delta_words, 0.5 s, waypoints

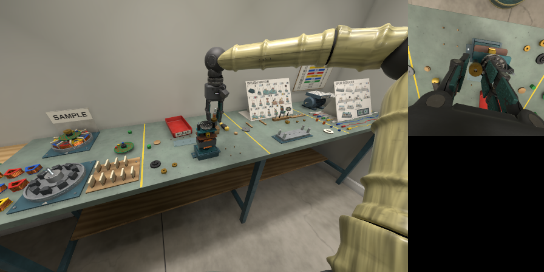R 45 271 579, 0 100 0, -98 0 -18, 34. Base. Head -15 33. Camera 477, 0 54 84, 100 0 0

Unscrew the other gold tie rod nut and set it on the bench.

R left 1 cw 63 B500500500 E499500
